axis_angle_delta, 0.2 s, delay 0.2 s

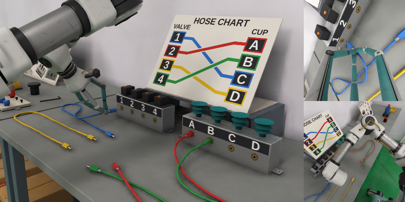R 640 73 869, 65 -1 -76, -76 1 -65, 0, tips 0 1 197, 6 5 200, -6 2 200. Base. Camera -21 -803 1230, 69 67 -29, 70 -71 1

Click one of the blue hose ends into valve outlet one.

position: 0.2 0.8 -0.5; rotation: 0.01 -0.01 1.00 7.3; gripper: 8.2; thumb: 0.0 3.6 -2.0; index: -5.0 -3.0 -3.6; middle: 5.2 -2.9 -3.7
base: 0.0 0.0 0.0
